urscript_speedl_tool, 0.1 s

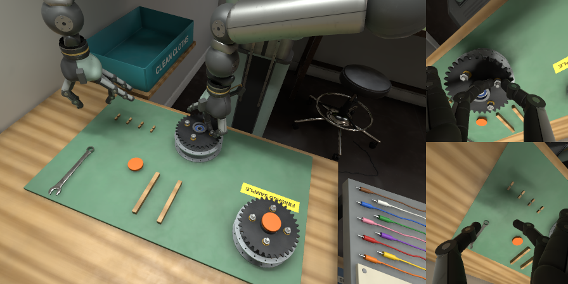R -292 480 534, 0 100 0, 94 0 35, 58, tips 0 -39 145, 23 103 129, 0 37 146, -23 101 131. L 52 525 495, 1 100 0, 53 0 -85, 10, tips 0 16 144, 23 -100 131, 0 -12 145, -23 -101 130. Base. Camera 626, 8 76 65, 99 -10 0

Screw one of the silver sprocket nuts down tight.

speedl(in_tool([0.000, 0.000, 0.000, 0.00, 0.00, 0.00]), a=5) # right
rq_move(137) # right
set_thumb([0.000, 0.000, 0.000]) # right
set_index([0.000, 0.000, 0.000]) # right
set_middle([0.000, 0.000, 0.000]) # right
set_ring([0.000, 0.000, 0.000]) # right
speedl(in_tool([0.005, 0.000, 0.001, -0.04, -0.05, 2.17]), a=5) # left
rq_move(255) # left
set_thumb([0.000, -0.011, 0.000]) # left
set_index([0.000, 0.025, 0.026]) # left
set_middle([0.000, 0.000, 0.000]) # left
set_ring([0.000, 0.009, 0.010]) # left
set_base([0.000, 0.000, 0.00])
